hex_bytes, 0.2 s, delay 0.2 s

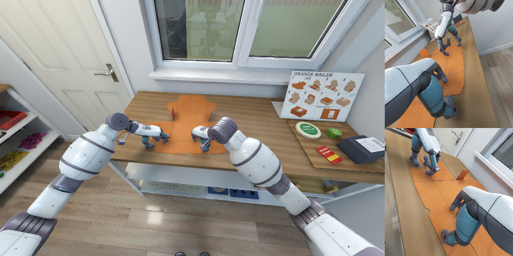R 40 603 413, 1 100 0, -57 0 82, 42, tips 21 16 148, 21 101 149, 9 54 93. L -196 614 425, 12 99 -1, -94 11 -34, 27, tips 24 -26 133, 25 -91 135, 8 -54 93. Base. Head 0 48. Camera 621, 0 74 67, 100 0 0

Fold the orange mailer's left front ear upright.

800800800800800800A0F80080080080080080080080080081D792808800800800C56800800800800800800800800800800801803800800
